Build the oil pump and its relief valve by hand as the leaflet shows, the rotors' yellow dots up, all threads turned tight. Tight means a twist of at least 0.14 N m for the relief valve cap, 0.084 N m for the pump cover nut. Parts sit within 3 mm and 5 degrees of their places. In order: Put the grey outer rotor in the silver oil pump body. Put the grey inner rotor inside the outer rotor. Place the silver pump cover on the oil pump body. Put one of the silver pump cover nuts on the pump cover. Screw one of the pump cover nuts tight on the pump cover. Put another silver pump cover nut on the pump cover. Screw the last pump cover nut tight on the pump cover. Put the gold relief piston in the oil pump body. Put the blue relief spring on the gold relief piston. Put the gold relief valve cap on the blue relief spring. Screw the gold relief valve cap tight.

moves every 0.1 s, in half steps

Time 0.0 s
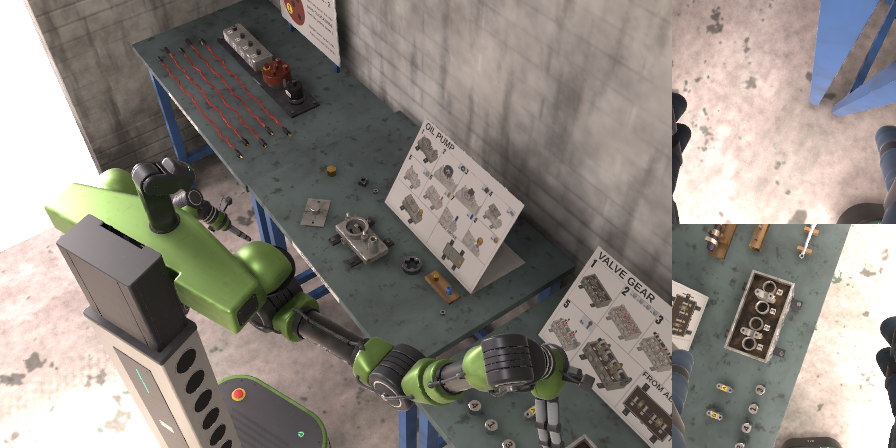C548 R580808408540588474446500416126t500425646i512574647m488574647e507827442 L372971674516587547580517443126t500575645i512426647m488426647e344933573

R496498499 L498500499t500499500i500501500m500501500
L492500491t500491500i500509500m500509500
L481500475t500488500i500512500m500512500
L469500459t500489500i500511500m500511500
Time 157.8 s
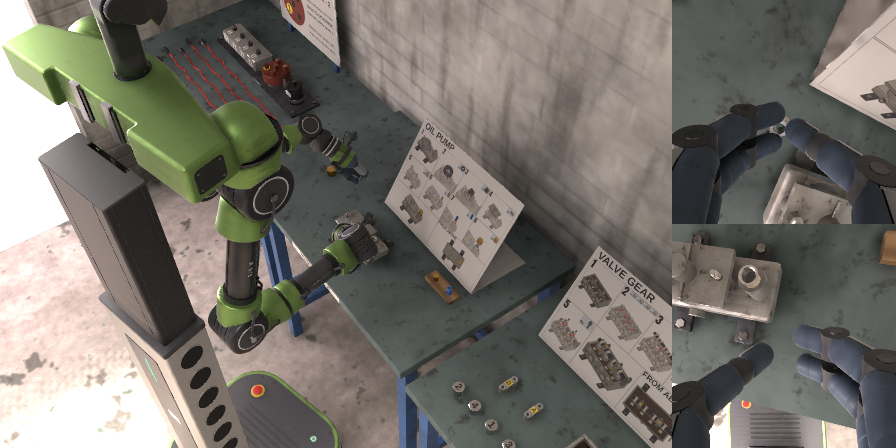C548 R487883568525588540575508434014t500484646i512515647m488515647e420830478 L486888641535592515579479443001t500510645i512492646m488492646e384829590

L510488353477452502500
L511494352477454502500
R498500499 L510500356475454508500i500507497m500508497
L510504362473456516500
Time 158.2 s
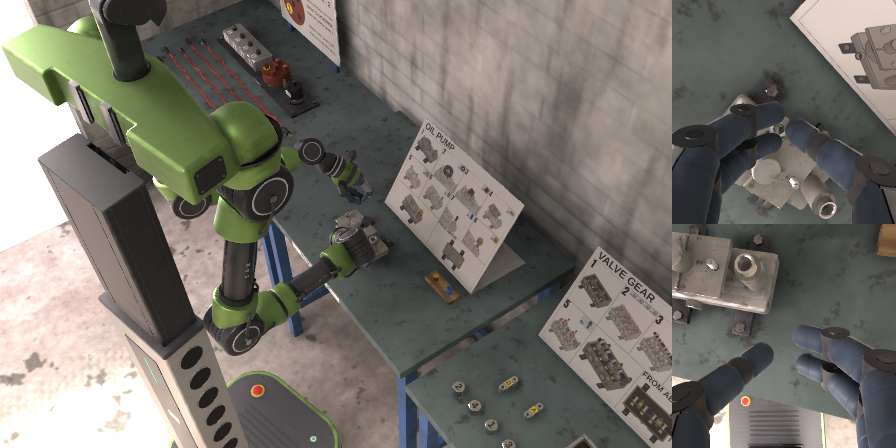C548 R486883566525588540575508434014t500484646i512515647m488515647e419830477 L487887618529595513591476467001t500510645i512492646m488492646e377832579

L509506379472456526500
L509510397476458535500
L508510426479462537500
L507510448483470535500
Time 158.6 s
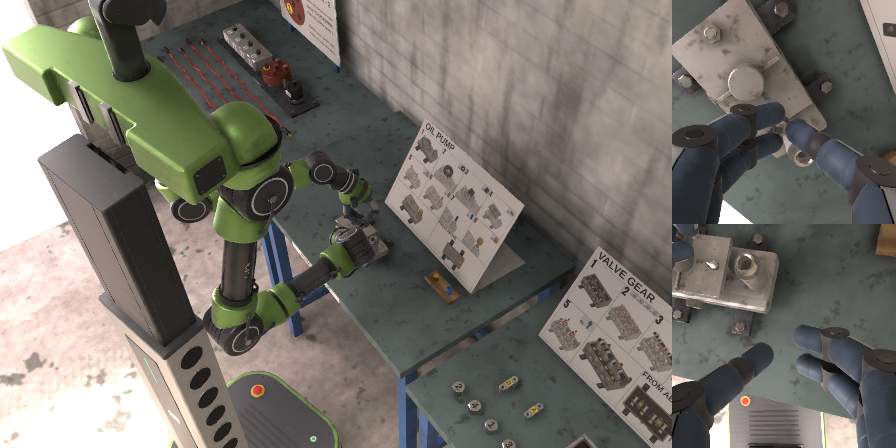C548 R486883566525588540575508434014t500484646i512515647m488515647e419830477 L488888602514599505598486489000t500510645i512492646m488492646e382832577

L503506471489478525500
L500502484495488515500
hold
hold
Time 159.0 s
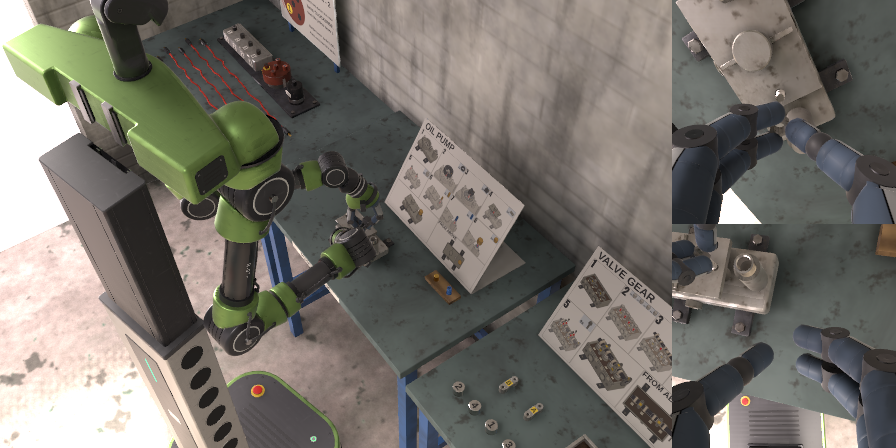C548 R486883566525588540575508434014t500484646i512515647m488515647e419830477 L489890597500600500600500501000t500510645i512492646m488492646e387830577

hold
hold
R518494497502514504500t500497500i500503500m500502500
R542488494505530510500
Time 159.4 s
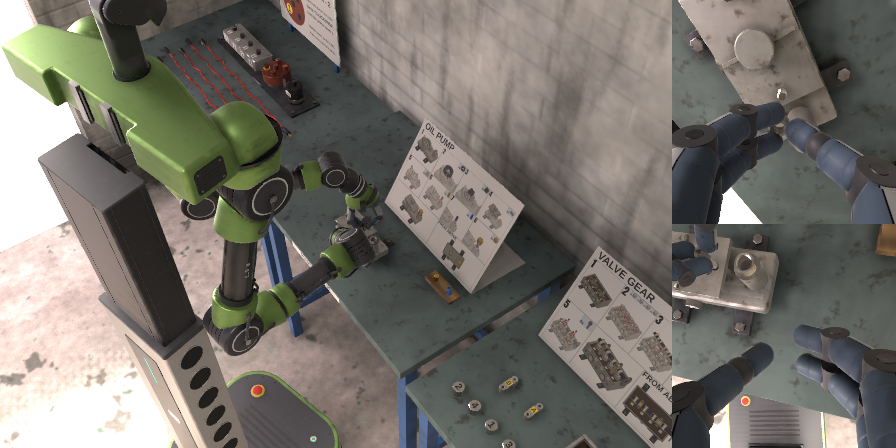C548 R486883566525588540574508433015t500483646i512515647m488516647e419830477 L489890597500600501600500501000t500510645i512492646m488492646e387830577

R573486491508548515500t500498500i500502500
R597488488510560516500
R618496485511570518500
R632504484513574516500
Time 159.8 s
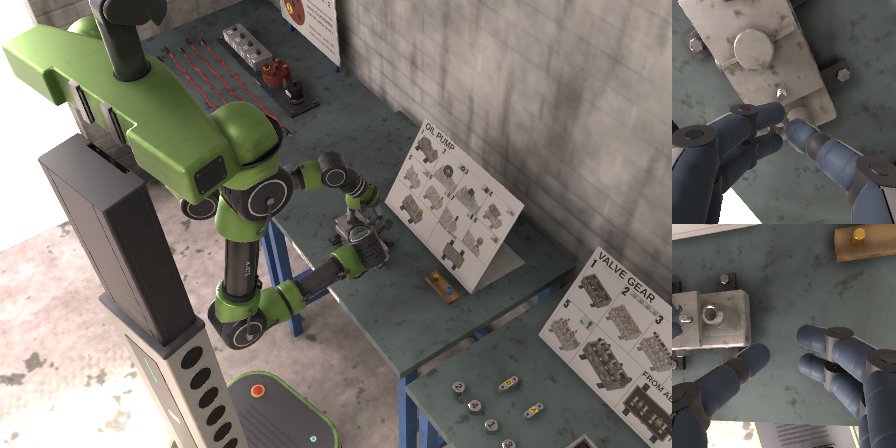C548 R500881565529589536551517416019t500481646i512517647m488517647e421831483 L489890597500600501600500501000t500510645i512492646m488492646e387830577

R636518482514574515500
R635530484512572513500
R618542485512566510500
R595546487511554509500
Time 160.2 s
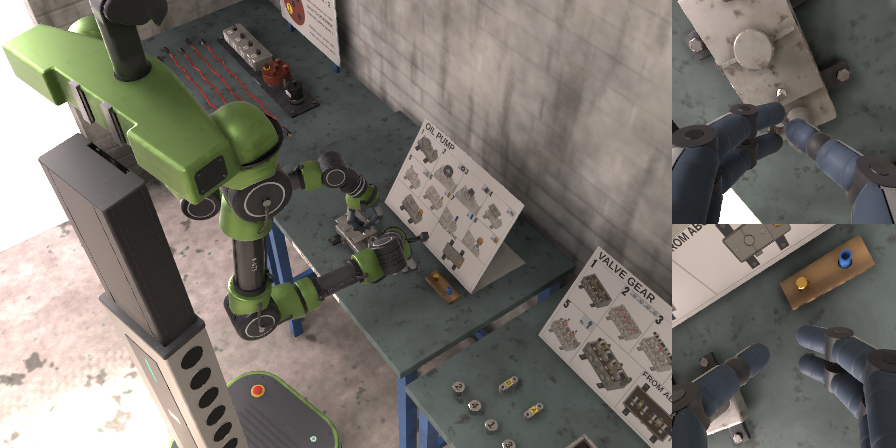C548 R521885562534589530514527405019t500481646i512517647m488517647e428833489 L489890597500600501600500501000t500510645i512492646m488492646e387830577

R560538491507536504500
R529522493504520501500
hold
hold
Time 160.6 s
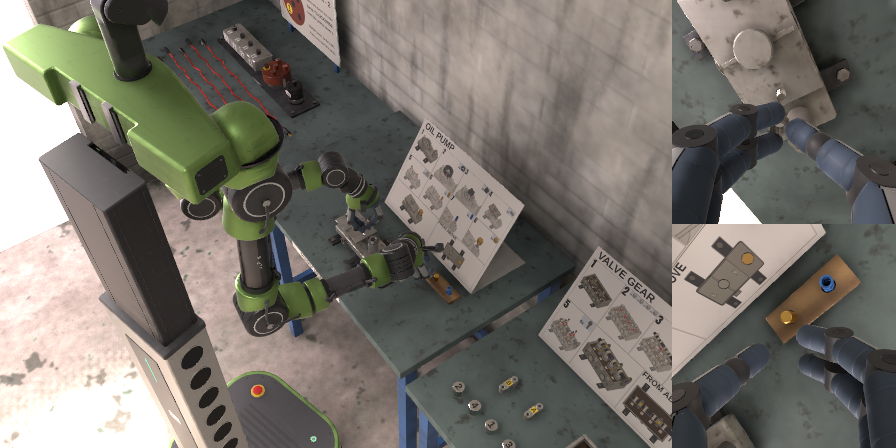C548 R529890561536589527498530405019t500481646i512517647m488517647e431834491 L489890597500600501600500501000t500510645i512492646m488492646e387830577

hold
hold
hold
hold
L498506506
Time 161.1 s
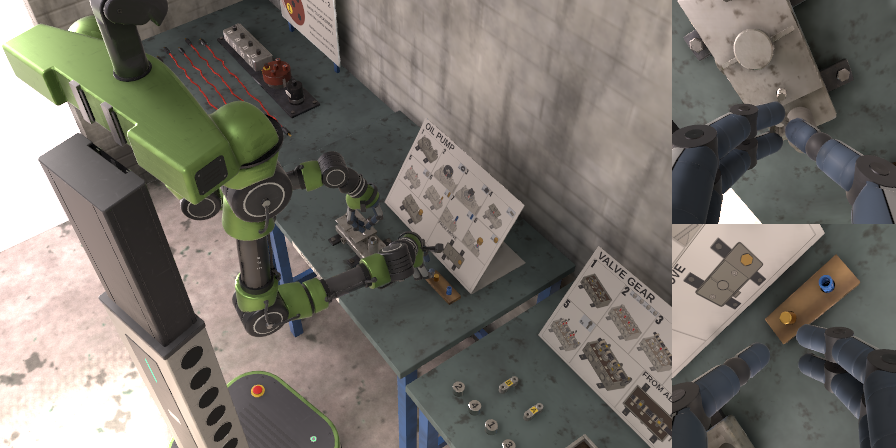C548 R529890561537589527498530405019t500481646i512517647m488517647e431834491 L489890597500600501600500501000t500510645i512492646m488492646e387830577

R497498500 L498514512
L497522516
L499526517
L500526513
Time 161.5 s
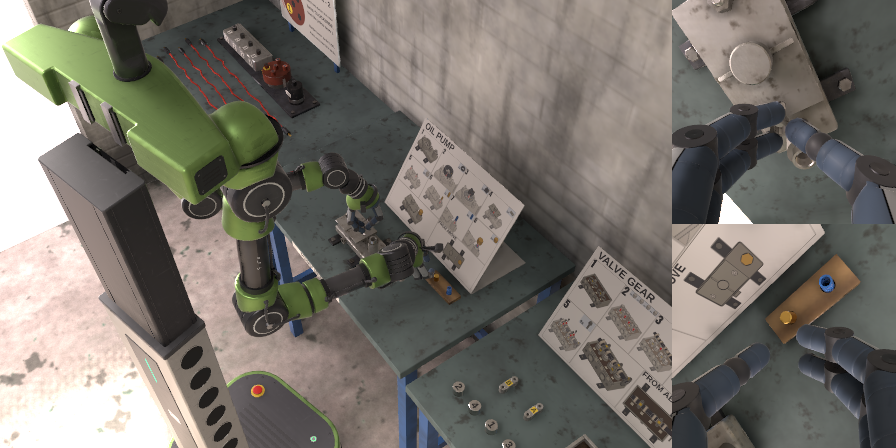C548 R529890561537589527498530405019t500481646i512517647m488517647e431834491 L489892599500600501600500501000t500510645i512492646m488492646e388830578

L499526507
L499524504
L497520500500502500500
L497514500500504500500
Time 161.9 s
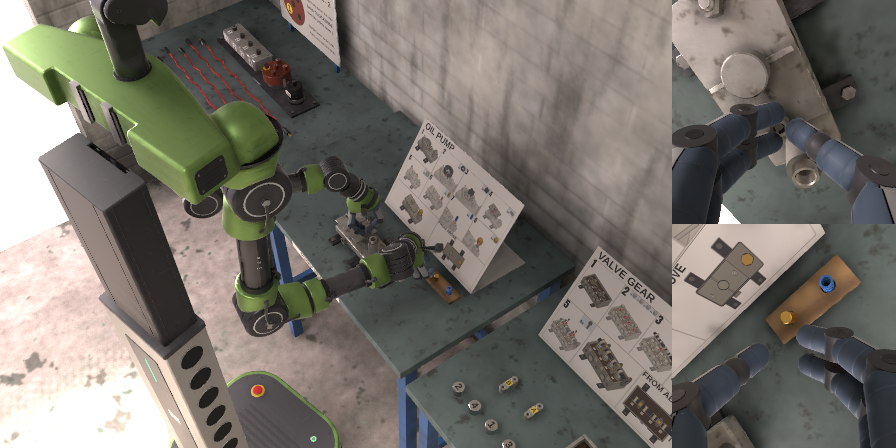C548 R529890561537589527498530405019t500481646i512517647m488517647e431834491 L489897600500600500600500500000t500510645i512492646m488492646e388830578

L497506500500510500500
L497502500500522500500
L498502499500540500500
L498502499500572500500
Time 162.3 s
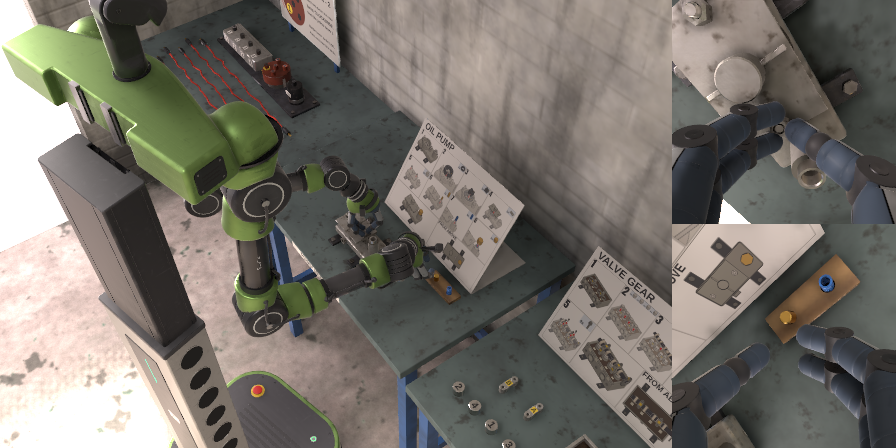C548 R529890561537589527498530405019t500481646i512517647m488517647e431834491 L489897600500600500600500491000t500510645i512492646m488492646e389829579

L497502497500602500500
L496502499500626500500
L497502497498638499500
L496502499497642500500
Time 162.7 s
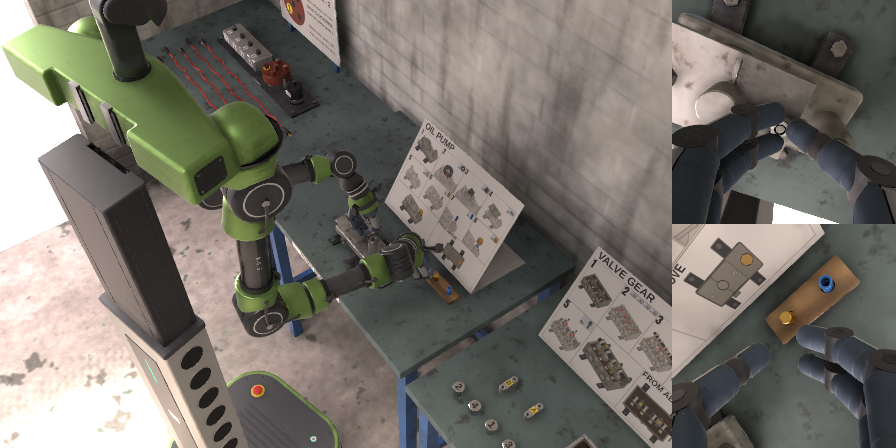C548 R529890561537589527498530405019t500481646i512517647m488517647e431834491 L489898600499600502572502430000t500510645i512493646m488493646e395827583

L496502499496644499500
L496500499497644500500
L496500499497644500500
L494500500498644499500
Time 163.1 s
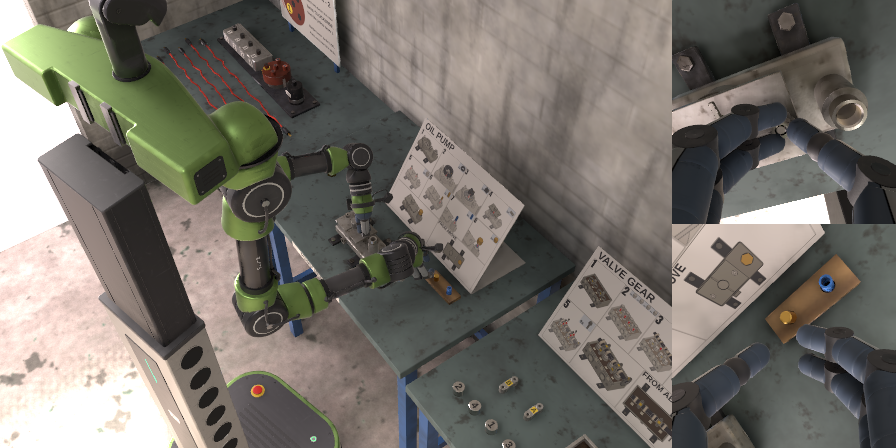C548 R529890561537589527498530405019t500481646i512517647m488517647e431834491 L488898600500600502503502400000t500511645i512493646m488494646e408820588

L494500500498644499500
L494500500500644497500
L494500500503644497500
L494500500505644497500i500504499m500504498
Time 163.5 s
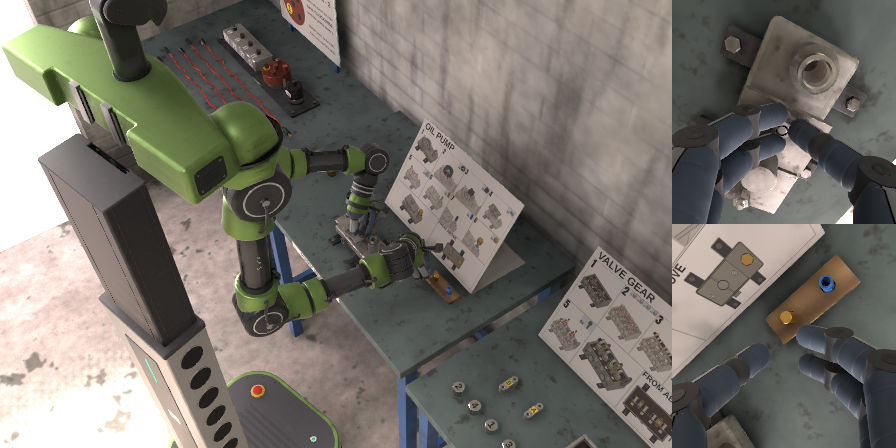C548 R529890561537589527498530405019t500481646i512517647m488517647e431834491 L488898600504600501433503426000t500512645i512494645m488495645e420811589

L493500502507644498500
L495500503506644500500
L495500503506644502500
L497500503505644507500
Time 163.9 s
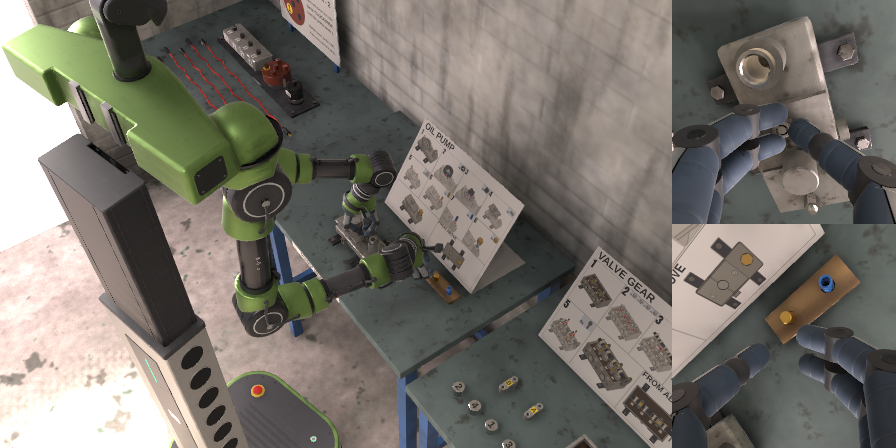C548 R529890561537589527498530405019t500481646i512517647m488517647e431834491 L488898600506600500400506494001t500512645i512493646m488494645e424808585

L497500503505644510500
L499500504505644510500
L499500504505644507500
L500500503505644504500
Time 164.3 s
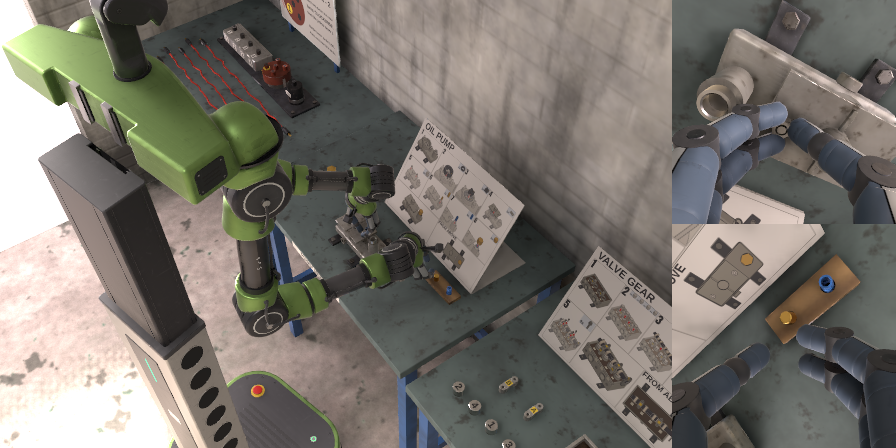C548 R529890561537589527498530405019t500481646i512517647m488517647e431834491 L488898601502600498424502565000t500511645i512493646m488494645e421812580

L500500503505644504500
L500500503504644501500
L502500504503644500500
L502500501503644500500
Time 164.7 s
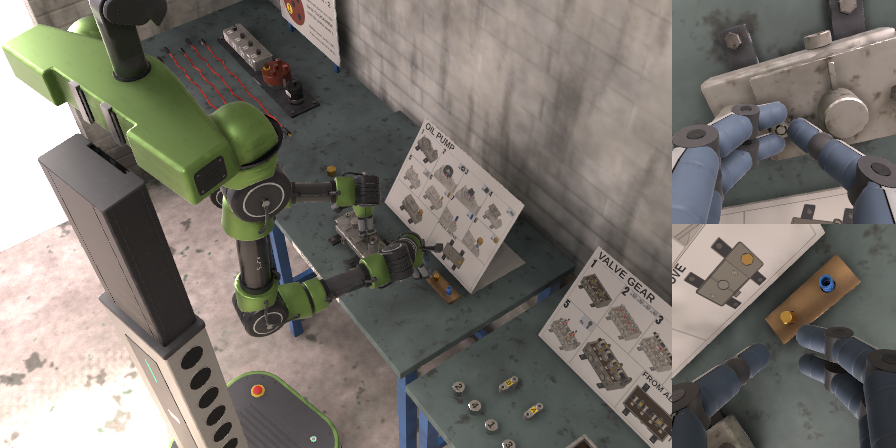C548 R529890561537589527498530405019t500481646i512517647m488517647e431834491 L488898601499600498490502599000t500511645i512493646m488494645e408821576

L502500501503644497500t500490496
L500500500503644497500
L501500498503642497500
L501500498503640497500
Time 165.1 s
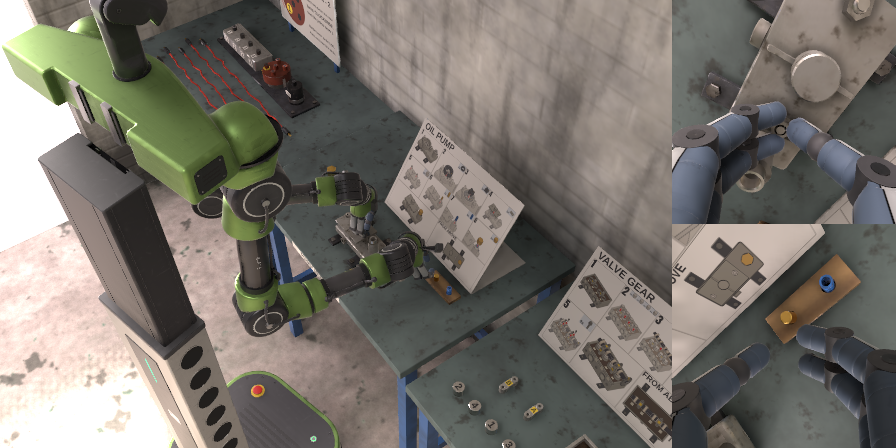C548 R529890561537589527498530405019t500481646i512517647m488517647e431834491 L489898601498600499554502584000t500511645i512493646m488494645e395827576

L501500498501632496500
L501498498502602494500
hold
Li500506497
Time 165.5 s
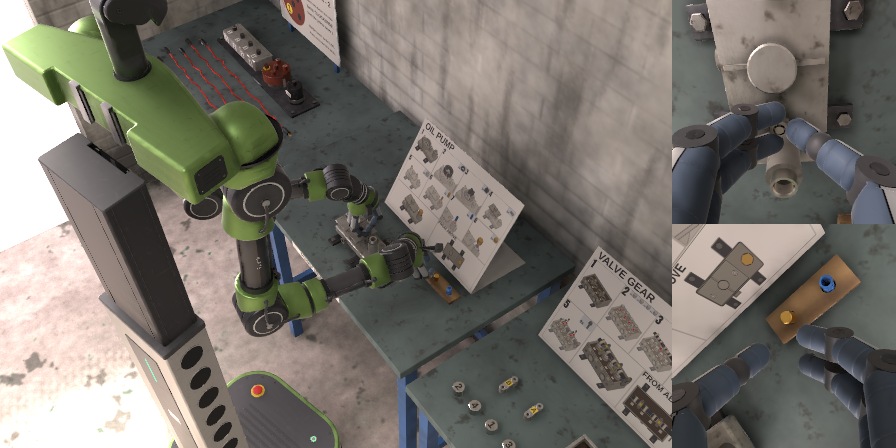C548 R529890561537589527498530405019t500481646i512517647m488517647e431834491 L489898601499600500592500538000t500510645i512492646m488493646e389830577

hold
hold
hold
Lt500493497m500505498
L497498500500492500500t500497499i500503499m500502499
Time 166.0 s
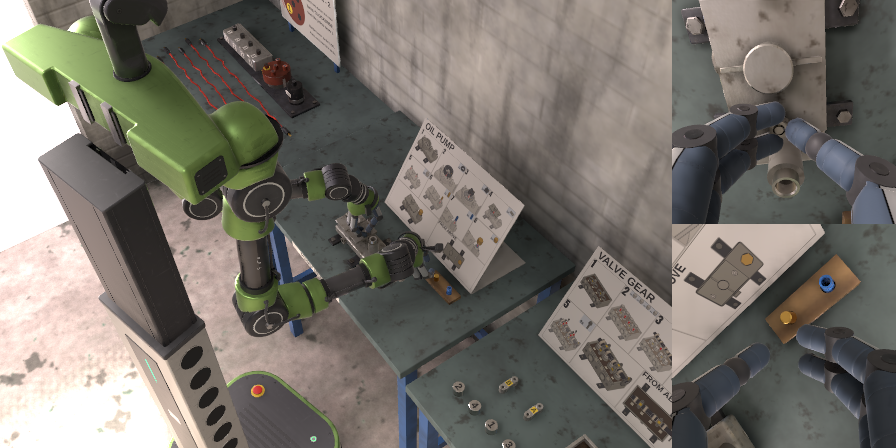C548 R529890561537589527498530405019t500481646i512517647m488517647e431834491 L489898601500600500593500536000t500510645i512492646m488493646e389830577

L497498500500458500500t500501500i500499500m500499500
L496498502500422500500t500502500i500498500m500498500
L496490502500388500500t500503500i500497500m500497500
L496480502500370500500t500503500i500496500m500496500
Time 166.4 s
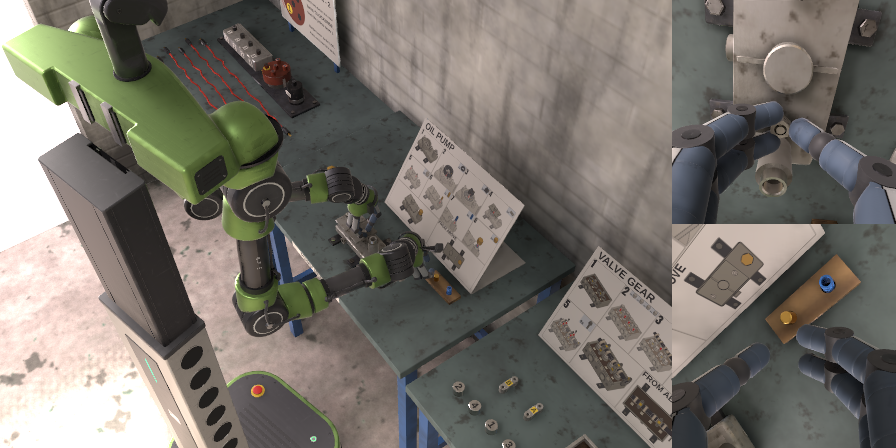C548 R529890561537589527498530405019t500481646i512517647m488517647e431834491 L489898601499600499577501563005t500513645i512490646m488490646e391829576

L497478503501358498500i500496500
L497482503503354500500t500501499
L497490503503352500500t500501500i500497500m500498500
L497494500503352500500m500498500
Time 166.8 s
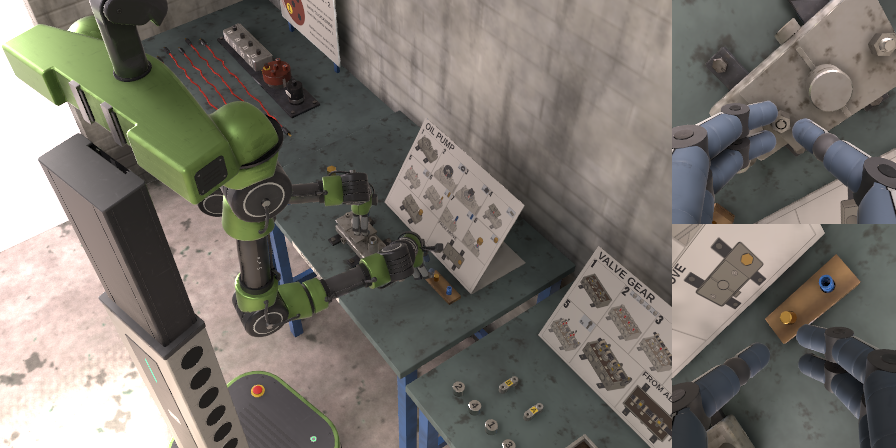C548 R529890561537589527498530405019t500481646i512517647m488517647e431834491 L488895601500600498512502599011t500515645i512487646m488487646e401825575

L497496500503350500500
L496496499503350500500t500501500
L494496500503352500500
L492496501500352497500
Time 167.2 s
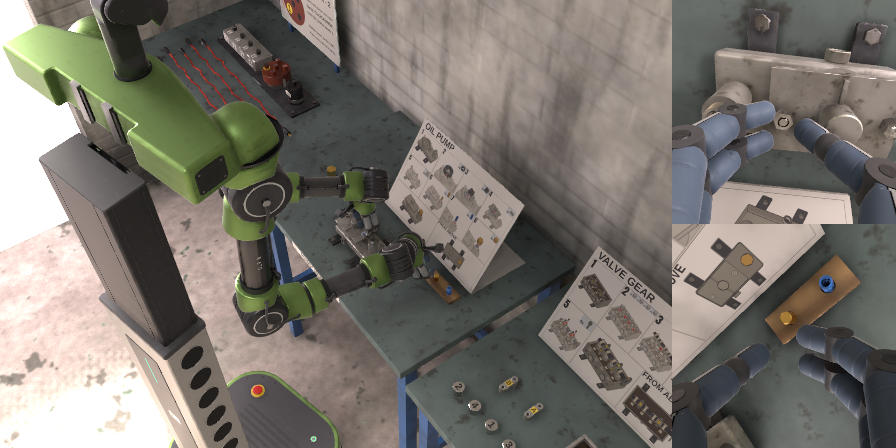C548 R529890561537589527498530405019t500481646i512517647m488517647e431834491 L488896601502600500436501577013t500516645i512485646m488486646e416816577

L490496499496352483500
L488496498493352468500
L491504498495358475500
L493512499491362498500
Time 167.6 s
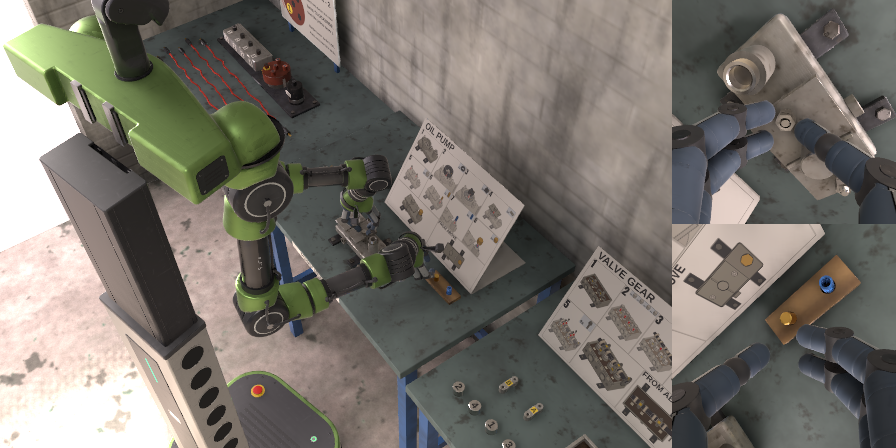C548 R529890561537589527498530405019t500481646i512517647m488517647e431834491 L488896600513599503401513509013t500516645i512485646m488486646e415816581

L498516499484364515500
L501512498483362520500
L501500498486358517500
L500484497490354512500
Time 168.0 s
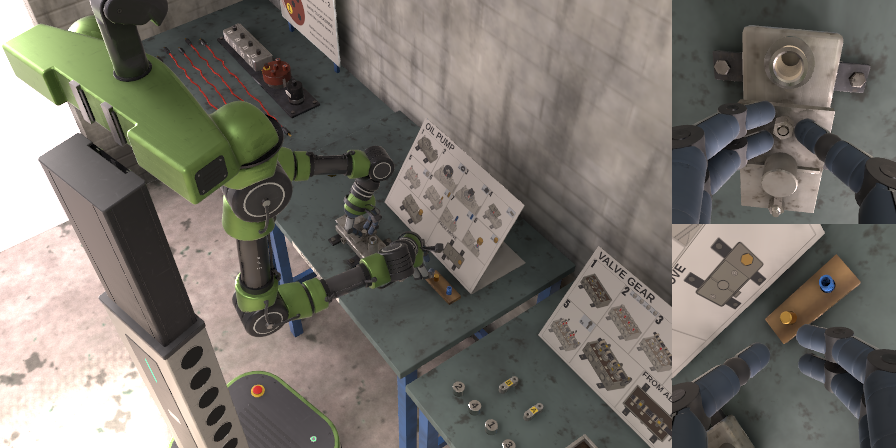C548 R529891561537589527498530405019t500481646i512517647m488517647e431834491 L488898600504600502421505439013t500516645i512485646m488486646e422809588

L498476499492352506500
L497480497495352503500
L495488496496352502500
L497494497497352500500
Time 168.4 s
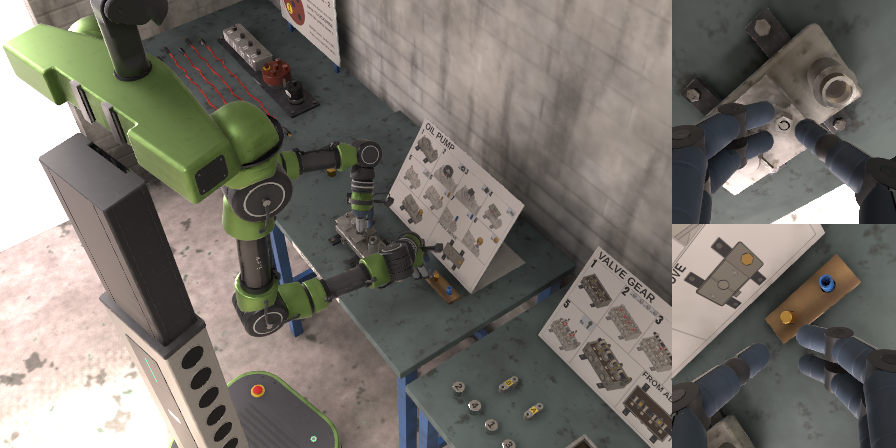C548 R529890561537589527498530405019t500481646i512517647m488517647e431834491 L489895600500600502488502401014t500516645i512485646m488486646e412817589

L500496497497352500500
L500498500498352499500
L498498499498352499500
L498498499500352497500
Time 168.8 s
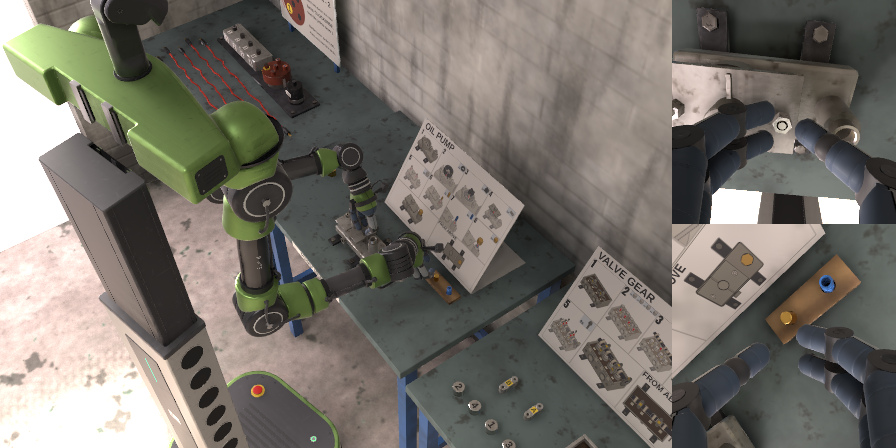C548 R529890561537589527498530405019t500481646i512517647m488517647e431834491 L489895600498600501563502422014t500516645i512485646m488486646e398825584

L498496499498354496500
L500496500500358494500
L501500498500374494500
L501510498501414496500
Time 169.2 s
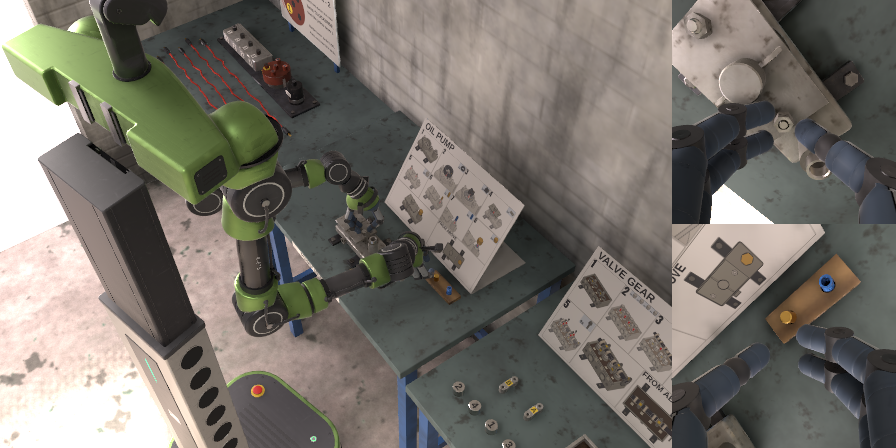C548 R529890561537589527498530405019t500481646i512517647m488517647e431834491 L489895601499600500599501488014t500516645i512485646m488486646e389829579

L501516498500452497500
L501516498
hold
hold
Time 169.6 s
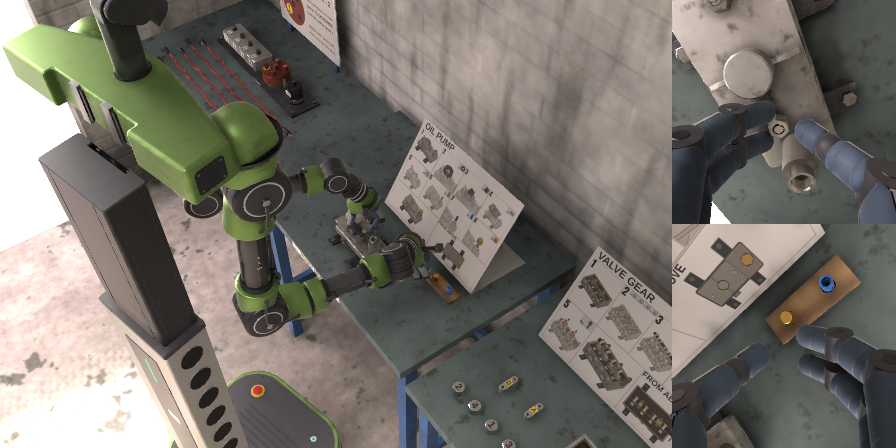C548 R529890561537589527498530405019t500481646i512517647m488517647e431834491 L489897601500600500600500508014t500516645i512485646m488486646e389830578

hold
L496498499
hold
hold
Lt500496500i500504500m500504500
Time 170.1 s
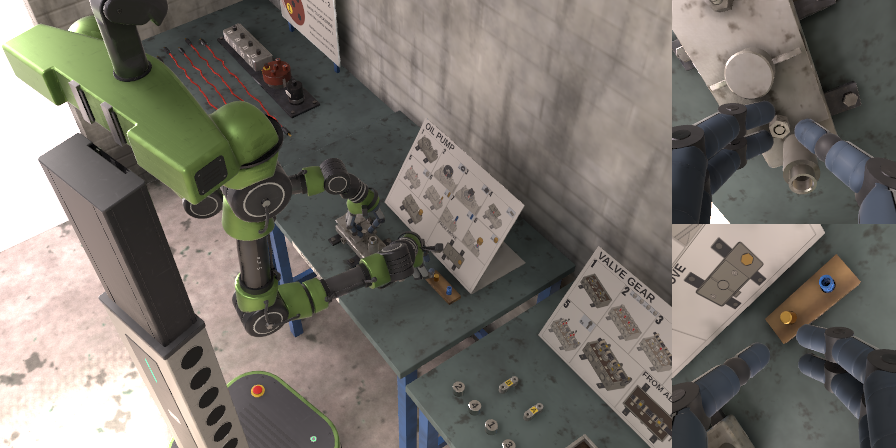C548 R529890561537589527498530405019t500481646i512517647m488517647e431834491 L489898601500600500600500509014t500516645i512485646m488486646e388830578

L497500500500502500500
L497500500501504498500t500496500
L497500500501510498500t500496500i500504500m500499500
L497498497500540500500t500496500i500504500
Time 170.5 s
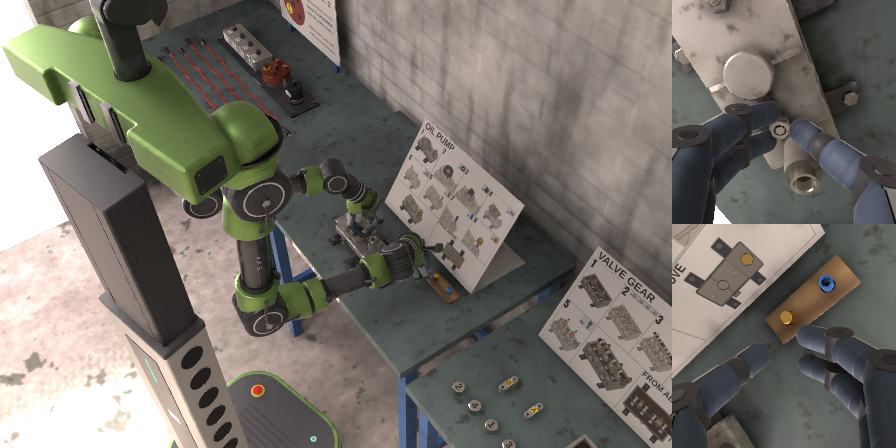C548 R529890561537589527498530405019t500481646i512517647m488517647e431834491 L489898601500600500600500505007t500512646i512489646m488487646e388830578

L497498497500578500500t500501500i500504500
L497500497500610500500t500497498i500501499m500503499
L495500496498632499500t500493497i500503498m500505499
L498500499498642499500i500503498m500506498
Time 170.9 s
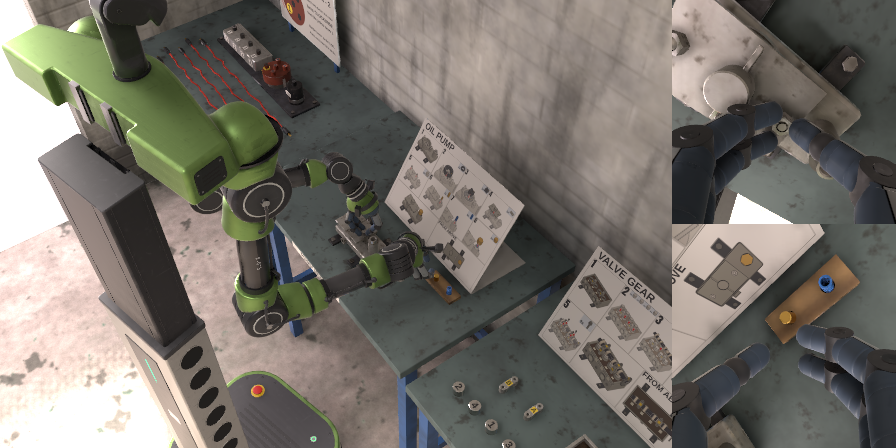C548 R529890561537589527498530405019t500481646i512517647m488517647e431834491 L488897600499600502587502451004t500512645i512491646m488490646e391828581

L498502499497648497500t500492497i500504498
L497504500496650499500m500504499
L496500499496650499500t500493497i500504499
L494498500497648500500
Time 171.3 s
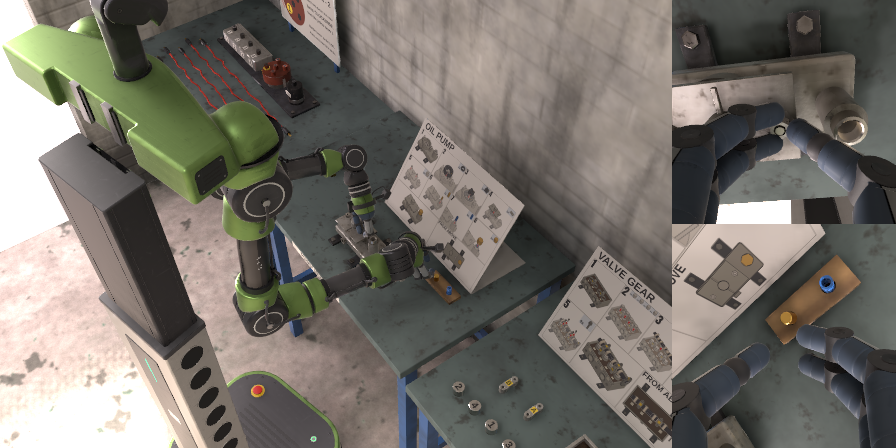C548 R529890561537589527498530405019t500481646i512517647m488517647e432834491 L488898600500600501526501403001t500510645i512491646m488493645e403823586

L494498500497648500500m500501500
L494500500500648500500
L493500502501650498500
L493500502503650497500
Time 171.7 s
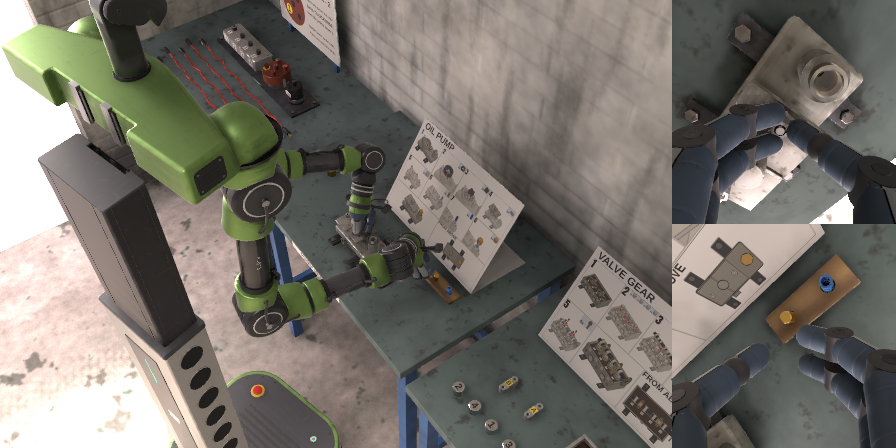C548 R529890561537589527498530405019t500481646i512517647m488517647e431834491 L488898600502600501449502414001t500511645i512492646m488492645e417813590

L493498502504650495500
L495498503507648498500
L495498503508648499500
L497498503507650504500
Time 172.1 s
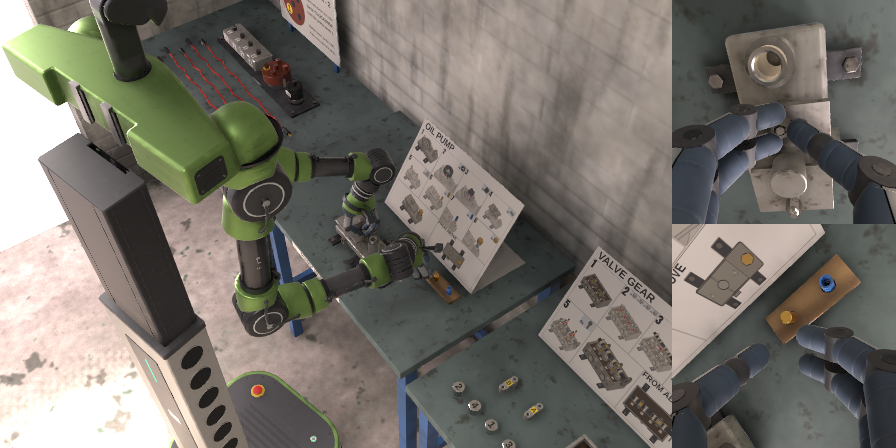C548 R529890561537589527498530405019t500481646i512517647m488517647e431834491 L487898600506600500403506476001t500511644i512492646m488492645e423809586

L499498504508650506500
L499498504505650510500
L500498503505650510500
L500498503505650507500
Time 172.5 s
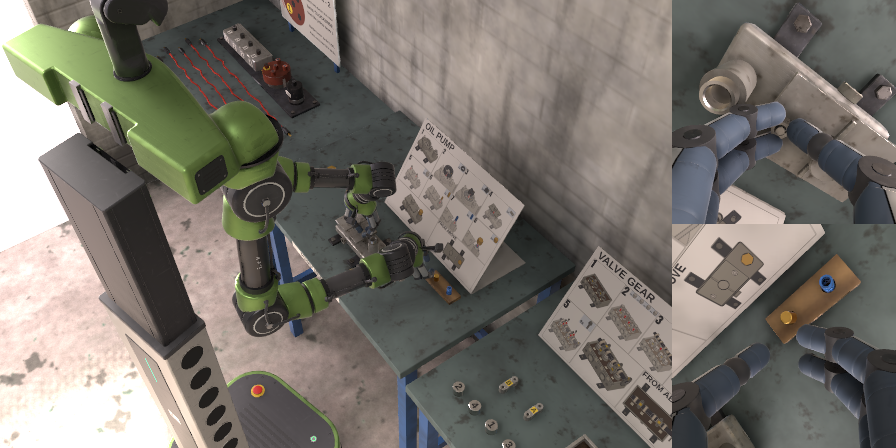C548 R529890561537589527498530405019t500481646i512517647m488517647e431834491 L488898601502600498415502553001t500511644i512492646m488492645e422810581

L500498503505650504500
L502498501504650501500
L502500501506650500500
L502502501504650498500
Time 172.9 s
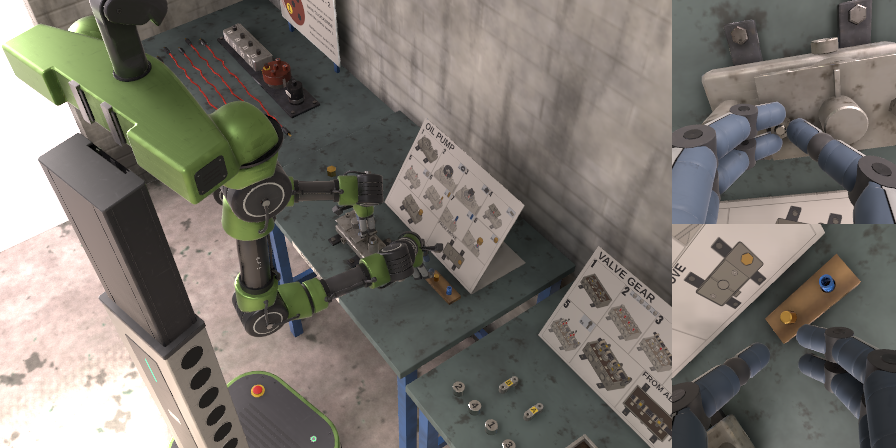C548 R529890561537589527498530405019t500481646i512517647m488517647e431834491 L488898601500600498478502598001t500511645i512492646m488492645e411820576

L502500501504650498500
L501498498503650497500
L501498498503650497500
L500500497503646497500
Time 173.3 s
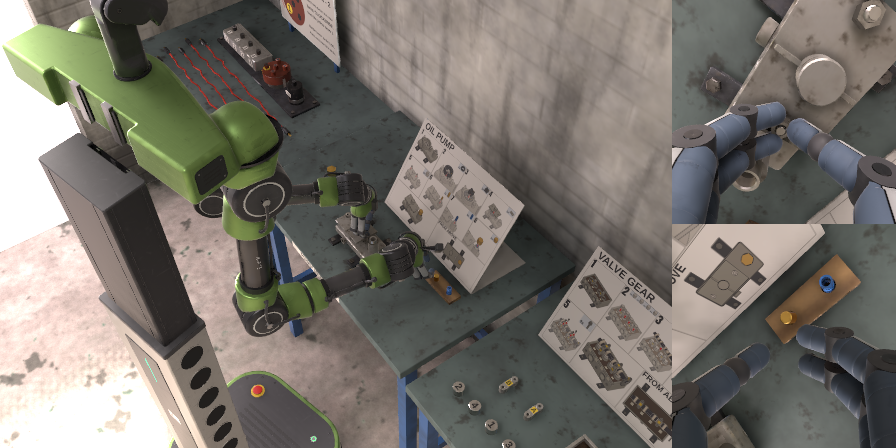C548 R529890561537589527498530405019t500481646i512517647m488517647e431834491 L489898601498600498555502583001t500511645i512492646m488492645e397827575

L500500497502640494500
L501498498502616494500
L500498500502576494500
hold
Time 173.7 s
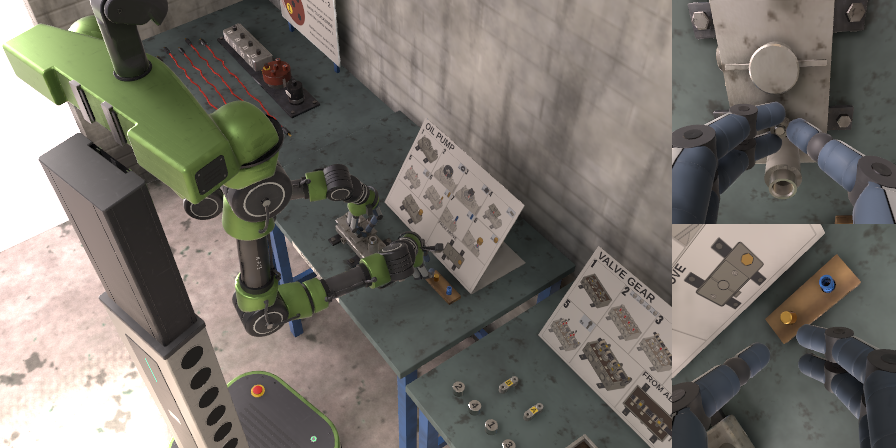C548 R529890561537589527498530405019t500481646i512517647m488517647e431834491 L489898601499600500592501539001t500510644i512492646m488492645e389830577

Lm500503498
hold
hold
hold
Lt500497499i500503499m500502499
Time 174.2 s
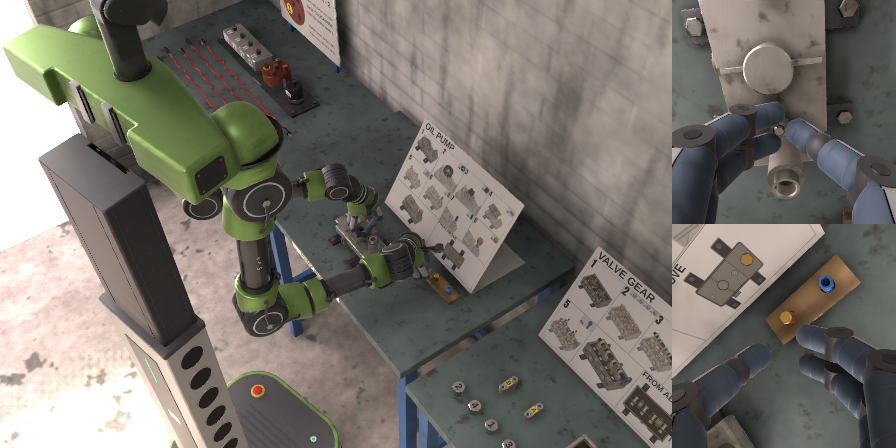C548 R529890561537589527498530405019t500481646i512517647m488517647e431834491 L489898601500600500593500536001t500510644i512492646m488491645e389830577

L497498500500490500500t500499500i500501500m500501500
L497498500500458500500t500502500i500499500m500499500
L496498502500422500500t500503500i500497500m500497500
L496492502500390500500
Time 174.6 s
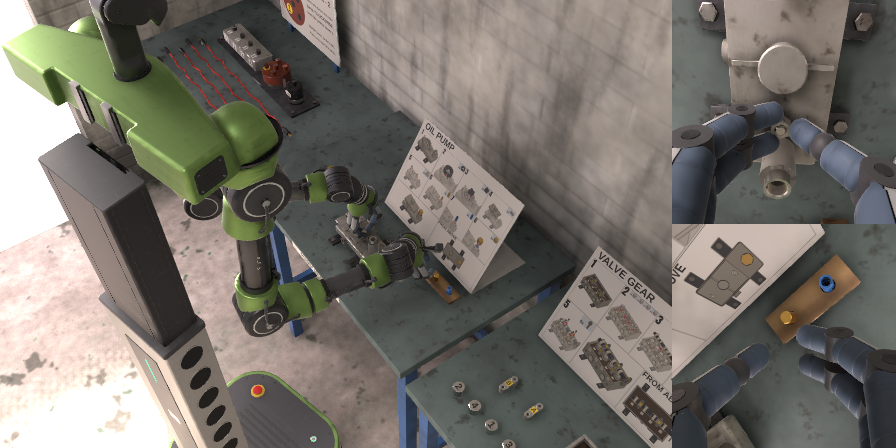C548 R529890561537589527498530405019t500481646i512517647m488517647e431834491 L489898601499600500582501557006t500513645i512490646m488489645e390829576

L496482502501370498500
L497478503501358498500t500501500m500499500
L499482502503352497500i500499500
L499488502503350500500i500497500m500499500
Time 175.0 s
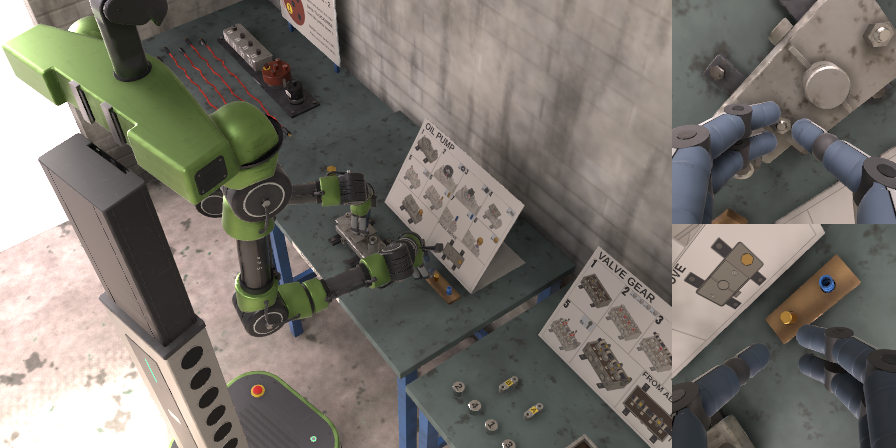C548 R529890561537589527498530405019t500481646i512517647m488517647e431834491 L488896601500600499521501598009t500514645i512489646m488488645e398826575

L497492500503352500500t500501500m500498501
L496494502503352500500m500498501
L494496500502352501500t500501500m500498501
L494496500500352500500i500499501
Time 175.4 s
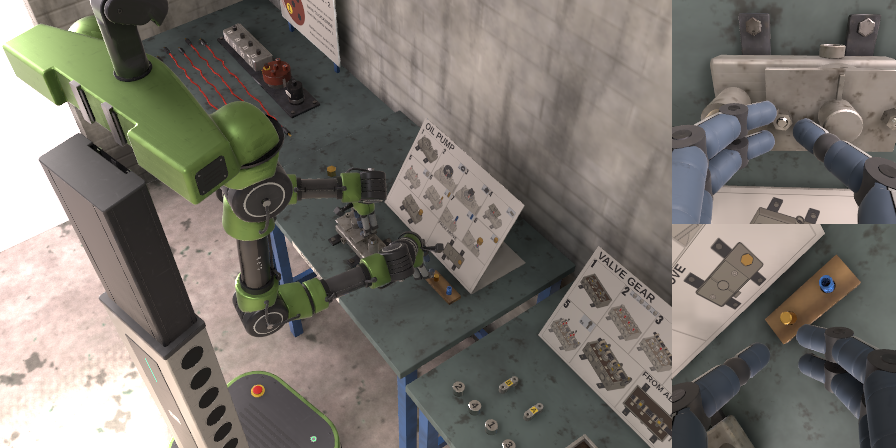C548 R529890561537589527498530405019t500481646i512517647m488517647e431834491 L488896601501600499445501583012t500515645i512486646m488486646e412819576

L493496499500352497500t500501501
L491496498497352485500
L488498498496352468500m500499500
L490504497495356475500
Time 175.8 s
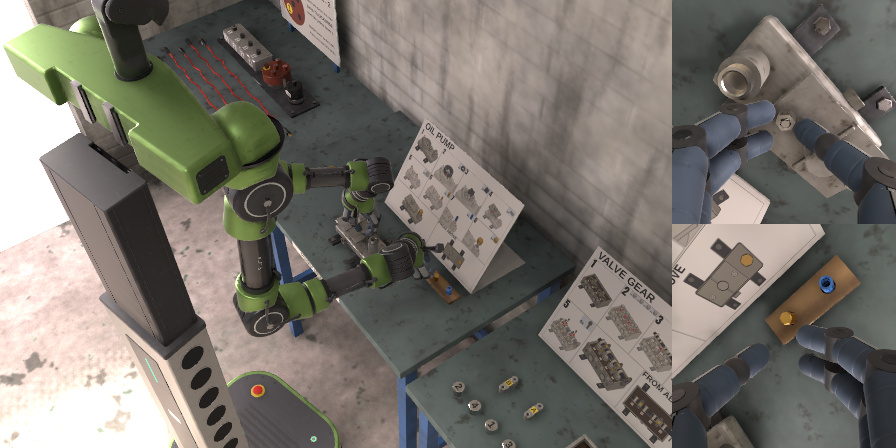C548 R529891561537589527498530405019t500481646i512517647m488517647e431834491 L488896600511599502402511519013t500516646i512485647m488486646e418814581

L493512499490362497500
L498514499484366515500
L503512500483362520500
L503500500487358515500
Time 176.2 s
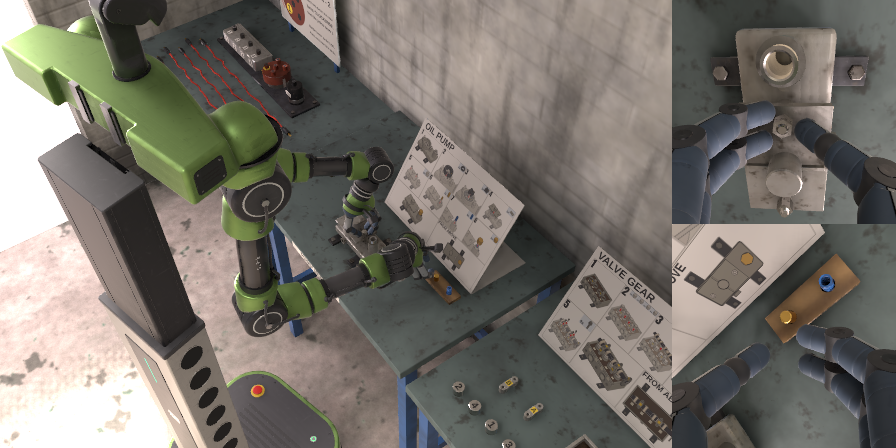C548 R529890561537589527498530405019t500481646i512517647m488517647e431834491 L488898600505600502415506447013t500516646i512485647m488485646e422810587

L500486497491354511500
L497478497492352506500
L495480496495352503500
L495486496496352502500
